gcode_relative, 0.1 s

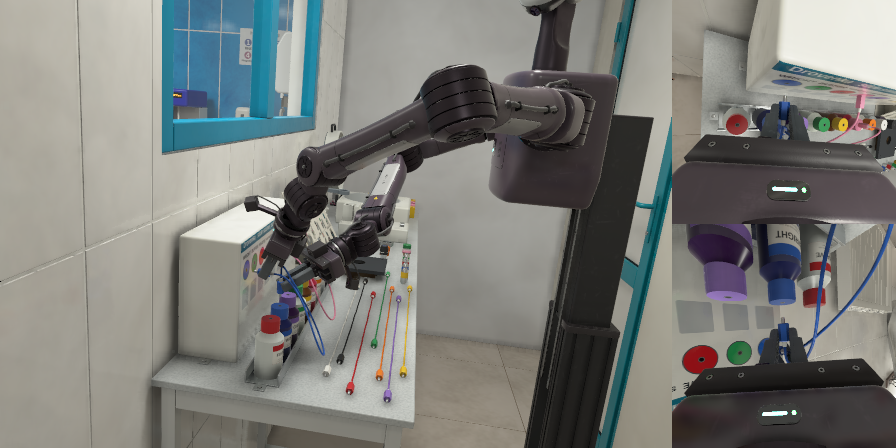R 567 195 175, 72 55 -42, -61 79 -2, 14. L 605 215 207, 42 -33 -84, -1 -93 36, 14. Base. Camera 330 1217 555, 13 -97 -22, -99 -15 8

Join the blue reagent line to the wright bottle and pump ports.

T1 G91 G1 X0.0 Y0.0 Z0.0 A0.0 B0.0 C0.0 S0.0
T2 G91 G1 X0.0 Y0.0 Z0.0 A0.0 B0.0 C0.0 S0.0
